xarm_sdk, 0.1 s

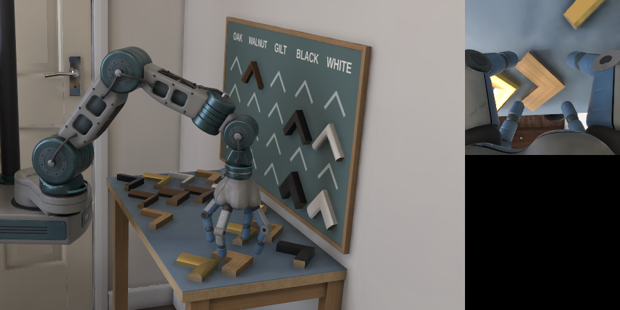R 545 -252 49, -1 0 -100, 86 -52 -1, 99, tips 0 -59 157, 59 0 157, 0 59 157, -58 0 157. Base. Camera 406 -1628 641, 9 96 -27, 100 -7 5
arm.set_servo_cartesian([544.7, -252.1, 49.2, -179.6, -0.1, 58.9])
arm.set_gripper_position(527)
arm.move_thumb(0.0, -59.2, 157.1)
arm.move_index(58.7, 0.0, 157.5)
arm.move_middle(0.0, 59.2, 157.4)
arm.move_ring(-58.3, 0.0, 157.1)
base.move(0.0, 0.0, 0.0)

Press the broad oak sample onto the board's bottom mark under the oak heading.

arm.set_servo_cartesian([545.3, -251.8, 49.0, -179.7, 0.0, 58.9])
arm.set_gripper_position(525)
arm.move_thumb(0.0, -59.0, 157.1)
arm.move_index(58.5, 0.0, 157.6)
arm.move_middle(0.0, 58.9, 157.4)
arm.move_ring(-58.0, 0.0, 157.0)
base.move(0.1, 0.0, 0.0)
